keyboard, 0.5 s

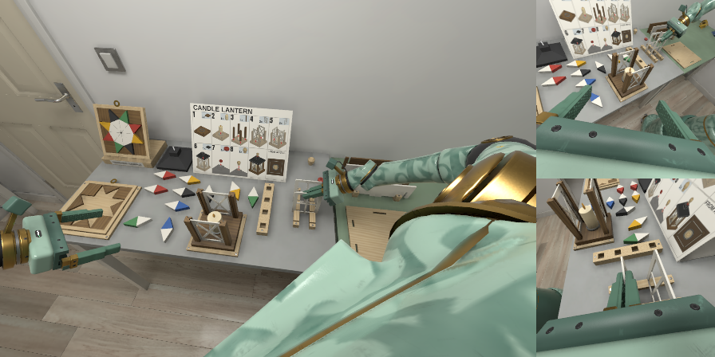R 134 613 458, -78 62 13, 13 -4 99, 2. L -375 459 242, 60 58 56, 68 1 -73, 110. Base. Head -38 49. Camera 1544, 0 76 66, 100 0 0

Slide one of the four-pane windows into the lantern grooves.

R> a23 r45 s4 e5 x2
